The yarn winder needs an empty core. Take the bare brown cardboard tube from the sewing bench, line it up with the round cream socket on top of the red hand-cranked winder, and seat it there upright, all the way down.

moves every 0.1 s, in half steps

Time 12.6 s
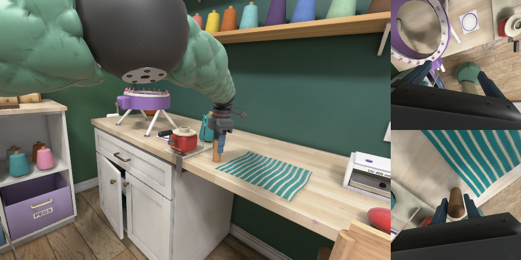C515 R526567422500600500529500404037e479487306 L432497490500600500529500404110e315466532

R499496497500500500497
hold
R499496497501500498497
hold
R498496496500500500497
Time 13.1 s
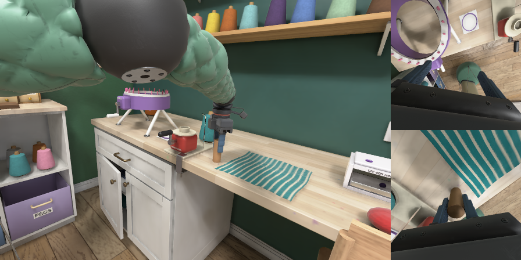C515 R526567422500600500529500404032e479487306 L432497490500600500529500404110e315466532

hold
R498494499
R498482499
R497462498e496492517
R494438498e493478514
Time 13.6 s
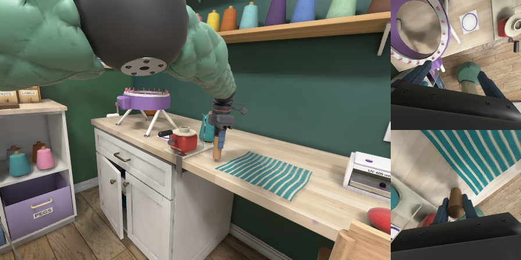C515 R526561422500600500529500404031e479484306 L432497490500600500529500404110e315466532

R489420502e492474516
R477406509e490468519
R465402517e486464525
R447414525e486466529
R433426533e485470533
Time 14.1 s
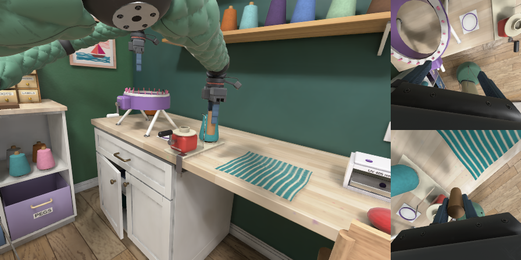C515 R516538427500600500529500404031e475472307 L432497490500600500529500404110e315465532

R422442539e485474538
R417462543e486482543
R415480545e488492544
R424500539e492502545
R445512526
